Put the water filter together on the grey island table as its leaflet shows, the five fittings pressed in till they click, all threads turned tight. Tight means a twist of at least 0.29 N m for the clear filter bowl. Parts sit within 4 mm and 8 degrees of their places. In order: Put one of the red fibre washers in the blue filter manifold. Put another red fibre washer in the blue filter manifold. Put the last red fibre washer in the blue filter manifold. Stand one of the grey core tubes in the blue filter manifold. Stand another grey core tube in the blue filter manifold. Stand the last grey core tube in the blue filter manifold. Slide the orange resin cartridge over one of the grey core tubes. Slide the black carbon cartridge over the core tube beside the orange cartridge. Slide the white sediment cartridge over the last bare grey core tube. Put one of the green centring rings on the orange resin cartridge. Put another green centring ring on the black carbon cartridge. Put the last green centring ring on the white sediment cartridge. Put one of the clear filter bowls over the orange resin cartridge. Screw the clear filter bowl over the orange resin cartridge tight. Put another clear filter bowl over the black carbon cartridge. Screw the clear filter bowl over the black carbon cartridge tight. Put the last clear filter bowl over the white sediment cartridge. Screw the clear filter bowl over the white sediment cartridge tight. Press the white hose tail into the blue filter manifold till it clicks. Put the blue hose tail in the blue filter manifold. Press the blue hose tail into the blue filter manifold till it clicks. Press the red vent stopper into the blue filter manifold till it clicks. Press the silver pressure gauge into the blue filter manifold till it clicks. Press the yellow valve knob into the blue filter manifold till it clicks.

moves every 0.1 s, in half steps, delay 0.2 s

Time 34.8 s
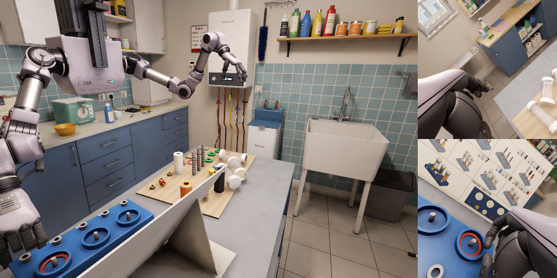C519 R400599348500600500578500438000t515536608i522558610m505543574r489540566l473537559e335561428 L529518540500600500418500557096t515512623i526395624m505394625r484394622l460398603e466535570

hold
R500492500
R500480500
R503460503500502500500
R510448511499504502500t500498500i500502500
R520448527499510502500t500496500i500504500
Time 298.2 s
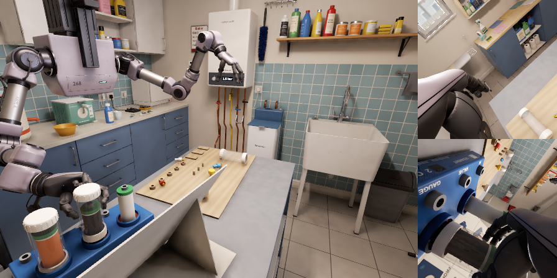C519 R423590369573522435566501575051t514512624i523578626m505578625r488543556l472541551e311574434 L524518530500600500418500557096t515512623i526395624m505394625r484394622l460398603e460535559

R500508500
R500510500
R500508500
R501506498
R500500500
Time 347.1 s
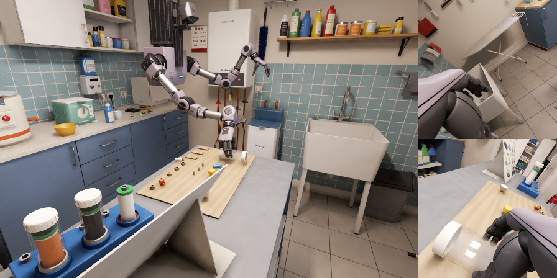C519 R531609513521597490458500409051t515514624i523580625m505580625r489540561l473538556e464560586 L602518696500600500410500544096t515512623i526395624m505394625r484394622l460398603e535535715

R500390500505476513500r500501497l500501498
R500388500506470516500
R502388501505468518500
R504386502503466517500r500501499l500501498
R504390502503466517500
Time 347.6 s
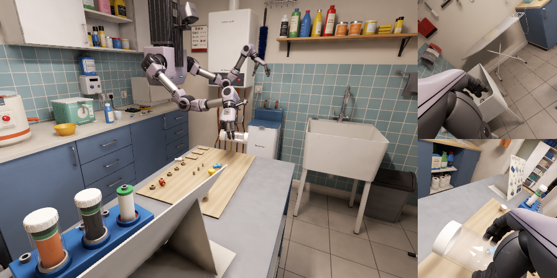C519 R531582513512599497476500403051t515514624i523580625m505580625r488541557l473538553e466558585 L602518696500600500410500544096t515512623i526395624m505394625r484394622l460398603e535535715

R501400503501466518500
R502416501500466520500
R501446503500466520500
R501468503498466519500
R500488504497466516500
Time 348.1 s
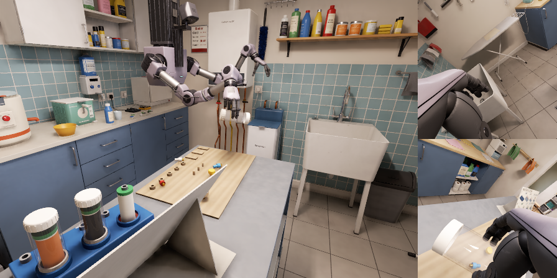C519 R531557514496600499507500400051t515514624i523580625m505580625r488542556l472539551e472548581 L602518696500600500410500544096t515512623i526395624m505394625r484394622l460398603e535535715

R502496505497466516500
R502500505494466517500
R502502505492466516500
R502502505493468515500
R502500505493468515500
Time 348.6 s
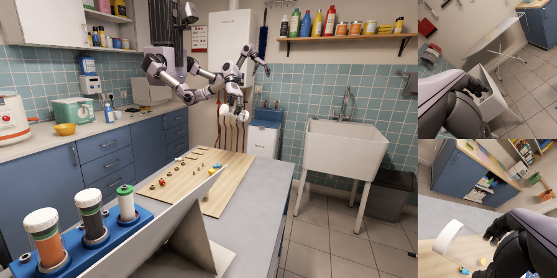C519 R531554515482598492538500408051t515514624i523580625m505580625r488542556l472539551e473547581 L602518696500600500410500544096t515512623i526395624m505394625r484394622l460398603e535535715

R502500505491466515500
R499500506489466515500
R499500506487466514500
R499500506488468512500
R499502506488466512500
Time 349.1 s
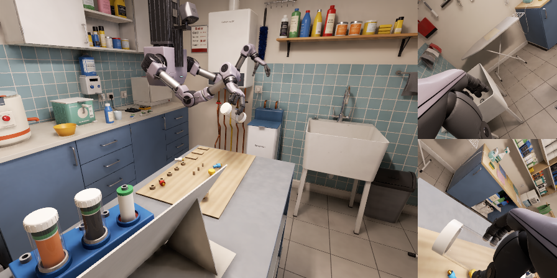C519 R531554516473594477565500424051t515514624i523580625m505580625r488542556l472539551e472550584 L602518696500600500410500544096t515512623i526395624m505394625r484394622l460398603e535535715

R497500505488466512500
R497502505487468509500
R499500506488472508500
R500500504490480507500
R499498502494488504500
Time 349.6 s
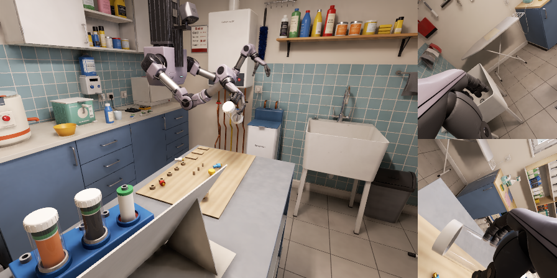C519 R530554517474587458584500446051t515514624i523580625m505580625r488542556l472539551e469555587 L602518695500600500410500544096t515512623i526395624m505394625r484394622l460398603e535535715

R500500500497494501500
hold
hold
hold
B501498499
B504492494
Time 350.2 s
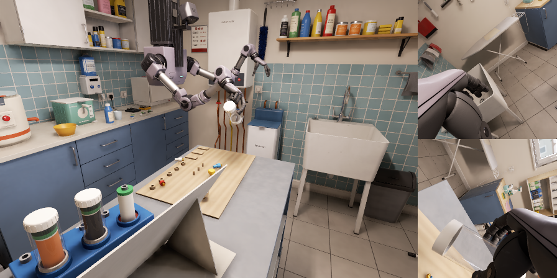C519 R530554517475585453588500453051t515514624i523580625m505580625r488542556l472539551e467557588 L602518696500600500410500544096t515512623i526395624m505394625r484394622l460398603e535535715

B509483488
B514474482
B519467477
B523459471
B526452466
